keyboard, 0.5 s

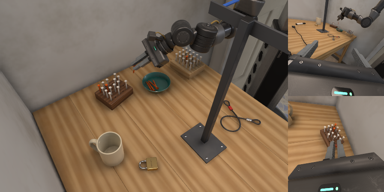R -48 529 629, -80 60 -8, -41 -44 80, 9. L 716 559 358, -95 7 32, 32 -4 95, 110. Camera 683, -2 75 66, 100 3 0

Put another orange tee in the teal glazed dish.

R> d78 f71 w8 i28 q21 x9
